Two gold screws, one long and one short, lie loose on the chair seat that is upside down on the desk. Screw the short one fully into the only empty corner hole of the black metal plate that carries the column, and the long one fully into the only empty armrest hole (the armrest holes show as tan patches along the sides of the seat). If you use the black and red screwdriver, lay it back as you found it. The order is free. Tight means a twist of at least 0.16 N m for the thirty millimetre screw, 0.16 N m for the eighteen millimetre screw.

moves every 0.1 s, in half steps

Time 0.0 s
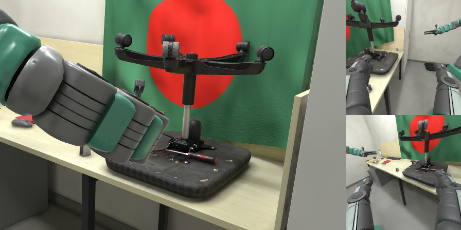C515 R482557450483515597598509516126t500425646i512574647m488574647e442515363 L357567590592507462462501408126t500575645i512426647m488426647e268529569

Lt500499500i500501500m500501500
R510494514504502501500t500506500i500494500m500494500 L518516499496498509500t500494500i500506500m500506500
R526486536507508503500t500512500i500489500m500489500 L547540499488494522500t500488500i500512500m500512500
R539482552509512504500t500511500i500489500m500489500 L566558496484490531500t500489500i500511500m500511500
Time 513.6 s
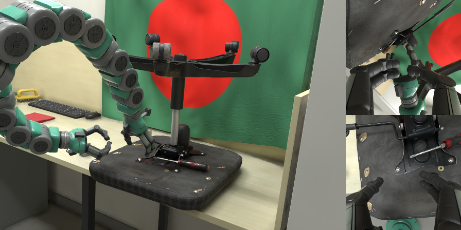C515 R480618570517589542579514440074t500450646i512539646m488541647e445514500 L454612564589513544473437573012t500515629i512486630m488486630e377547509

R500502492512532523500t500509500i500488500m500488500
R500502492512530523500t500509500i500495500m500489500
R502504492512530523500t500509500i500495500m500495500
R503504493512532523500t500512500m500496500
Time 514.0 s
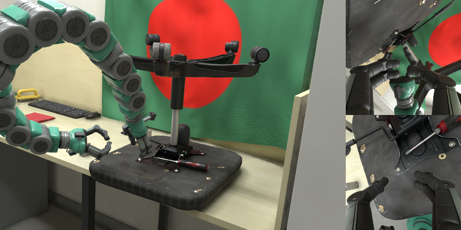C515 R480618569513588546563529428054t500459646i512530646m488529647e449515495 L454612564589513544473437573012t500515629i512486630m488486630e377547509

R503504494510532522500t500512500i500497500
R503504494510530522500t500507499i500493499m500492499
R503506493510530522500t500502500i500499500m500499500
R505506493510532522500t500504499i500498499m500498499
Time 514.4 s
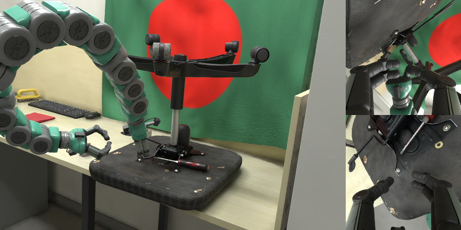C515 R481619568510586550540543419037t500471645i512525646m488524646e452516492 L454612564589513544473437573012t500515629i512486630m488486630e377547509

R505506493510532522500t500501500i500502500m500503500
R507506493510530524500m500502500
R507506493510530524500i500502501
R509504494510532524500
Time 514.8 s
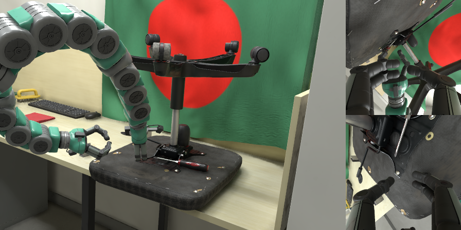C515 R482620567507584554513553416037t500472645i512526646m488526646e456518488 L454612564589513544473437573012t500515629i512486630m488486630e377547509

R509504494510532524500
R512504492510530524500
R516504493508530524500
R518504493508530524500
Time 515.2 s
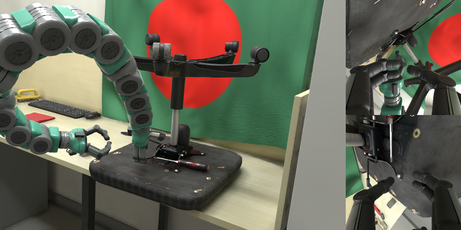C515 R484621565506581558485558420037t500472645i512527647m488526646e460520484 L454612564589513544473437573012t500515629i512486630m488486630e377547509

R520504494510530524500
R522502494509528526500
R525500495509528526500
R533498496511526529500
